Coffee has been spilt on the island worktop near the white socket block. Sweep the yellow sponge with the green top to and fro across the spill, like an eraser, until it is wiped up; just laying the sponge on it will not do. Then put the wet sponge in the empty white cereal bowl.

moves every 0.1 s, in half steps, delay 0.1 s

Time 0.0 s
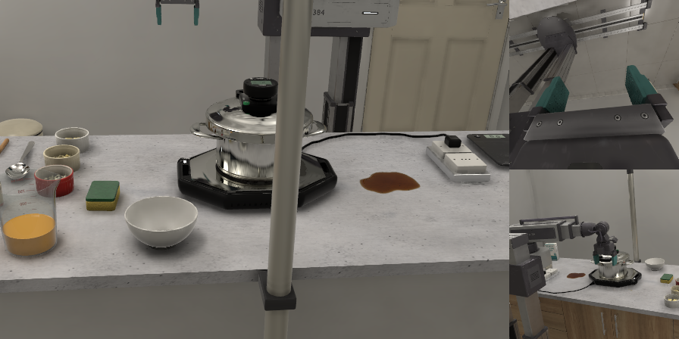C525 R445601707500600500401500489094e469553715

hold
R500502500
R500510500e500510500
R500520500e500520500
R500530500e500530500
R500538500e500538500
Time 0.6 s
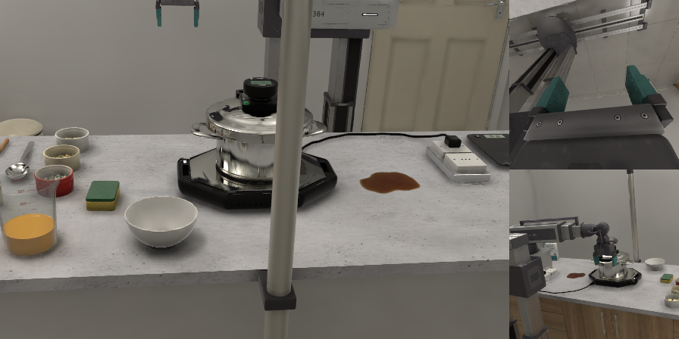C525 R445604707500600500401500489094e469556715

R500548500e500544500
R500556500e500548500
R500562500e500548500
R500562500e500548500
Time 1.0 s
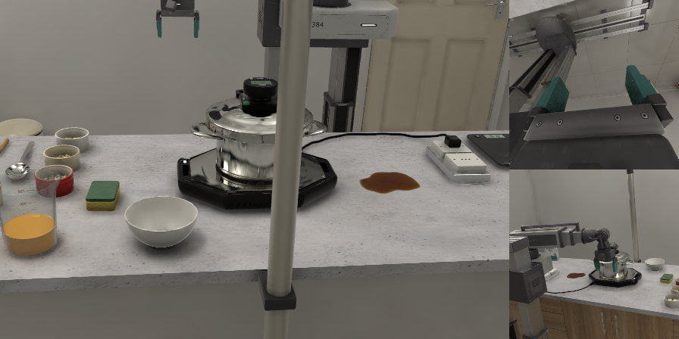C525 R445613707500600500401500489094e469565715

R500562500e500548500
R500562500e500548500
R500560500e500548500
R500560500e500548500
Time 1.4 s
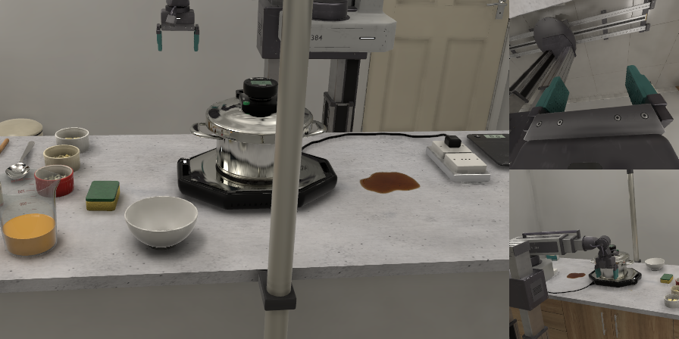C525 R445623707500600500401500489094e469576715

R500560500e500548500
R500560500e500548500
R500564500e500548500
R500564500e500548500
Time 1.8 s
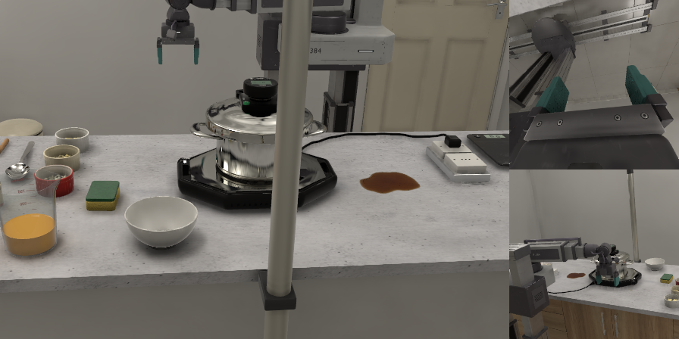C525 R445634707500600500401500489094e469586715

R500562500e500548500
R500562500e500548500
R500562500e500548500
R500560500e500548500
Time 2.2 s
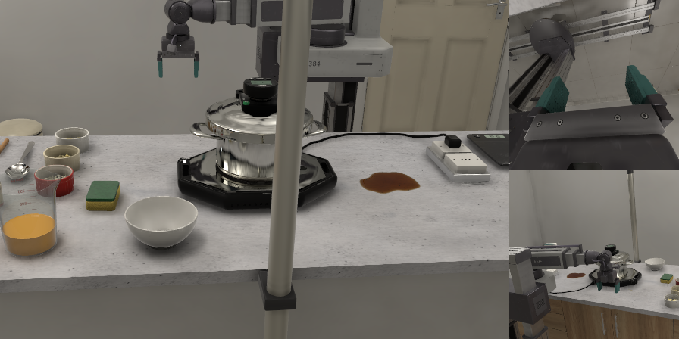C525 R445643707500600500401500489094e469596715

R500560500e500548500
R500562500e500548500
R500562500e500548500
R500560500e500548500
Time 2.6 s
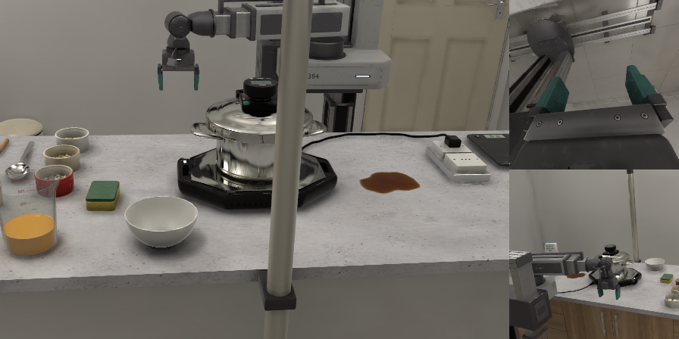C525 R445653707500600500401500489094e469605715

R500560500e500548500
R500554500e500548500
R500546500e500546500
R500532500e500532500
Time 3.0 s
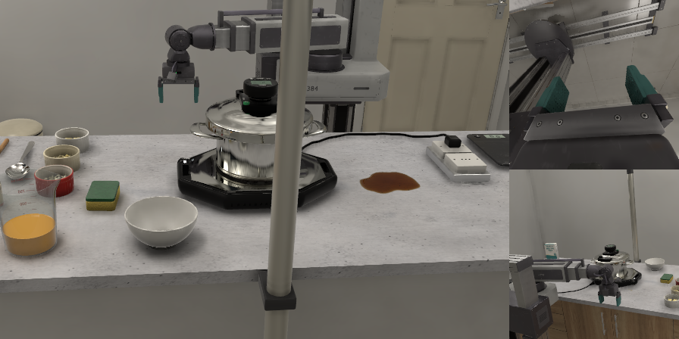C525 R445663707500600500401500489094e469615715

R500516500e500516500
hold
hold
R495500473492500499500
